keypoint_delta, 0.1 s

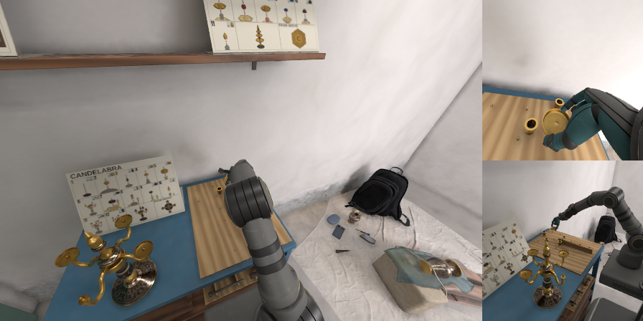R -68 568 617, -42 91 6, 12 -1 99, 31, tips 13 8 105, 13 67 105, 5 37 54. Base. Camera 708, 0 59 81, 100 0 0

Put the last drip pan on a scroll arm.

R475462443505500500492501471t500512499i500488498m500500499 B500500500
